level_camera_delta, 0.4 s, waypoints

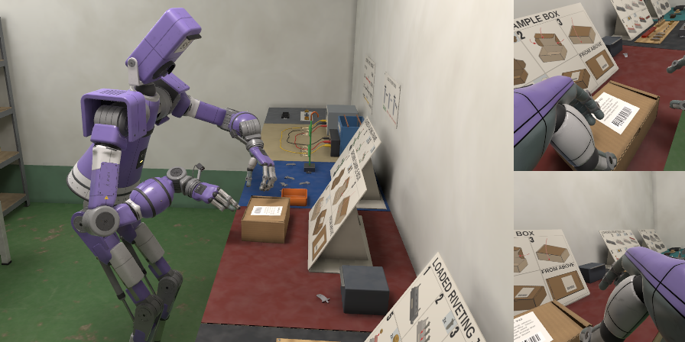R -74 647 1507, 79 60 -6, 28 -45 -85, 40, tips 15 9 124, 15 84 125, 6 43 75, -10 40 66. L -3 632 1669, -23 91 -34, -74 6 67, 50, tips 15 -14 124, 21 -79 126, 4 -79 126, -13 -80 122. Base. Camera 1586, 0 33 94, 100 0 0

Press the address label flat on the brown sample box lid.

R507493440495455523499t500500500i500500500m500500500r500500500 L530477589497478495500t500500500i500500500m500500500r500501501 B500500500
